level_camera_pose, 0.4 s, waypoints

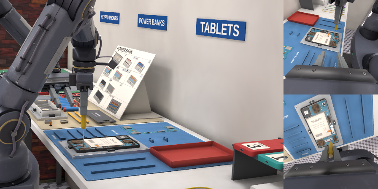R -166 316 1413, 0 100 0, 17 0 -98, 15. L -249 329 1574, 44 63 -64, -82 0 -57, 40. Base. Camera 1301, 1 18 98, 100 -4 0
R459579603500600500517500402015 L438582643544563436418500443040 B500500500

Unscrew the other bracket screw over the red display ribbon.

R459578603500600500556500417000
